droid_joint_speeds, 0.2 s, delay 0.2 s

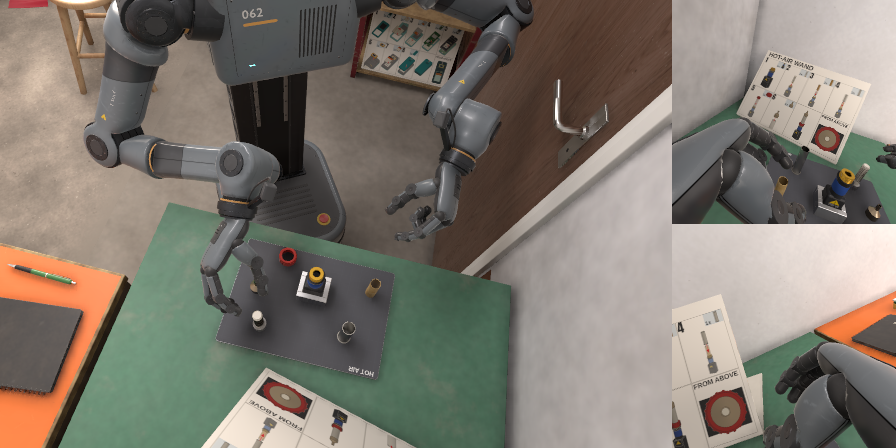R joints 6 34 -37 131 -26 -92 132, 532 -197 144, 75 24 -61, 30 -95 0, 36, tips 17 20 124, 26 73 125, 6 73 124, -15 74 121. L joints 6 70 -21 139 57 -35 75, 486 97 169, -3 -79 -61, -100 4 -1, 24, tips 17 -18 124, 26 -74 125, 6 -44 75, -13 -40 67. Torso joints 567. Camera 744 -187 864, -37 22 -90, 33 94 10

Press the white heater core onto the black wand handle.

[-0.04, 0.01, -0.08, -0.23, -0.04, 0.22, 0.22, 0.62, 0.000, 0.000, 0.000, 0.000, 0.000, 0.000, 0.000, 0.000, 0.000, 0.000, 0.000, 0.000, 0.00, 0.00, 0.00, 0.00, 0.00, 0.00, 0.00, 0.75, 0.000, 0.000, 0.000, 0.000, 0.000, 0.000, 0.000, 0.000, 0.000, 0.000, 0.000, 0.000, 0.001]
